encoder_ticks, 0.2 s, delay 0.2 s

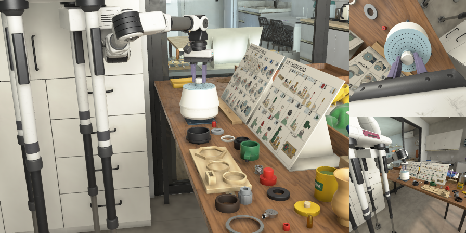R joints 106 109 -80 132 -69 85 -17, 516 -200 170, 0 0 -100, -71 71 0, 32. Torso joints 612. Base. Camera -273 -1662 527, 40 87 -29, 90 -43 -3
3252,3285,1143,3554,1259,3013,1849,32,612,0,0,2048

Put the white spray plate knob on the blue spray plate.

3253,3285,1142,3556,1258,3012,2439,22,611,0,0,2048
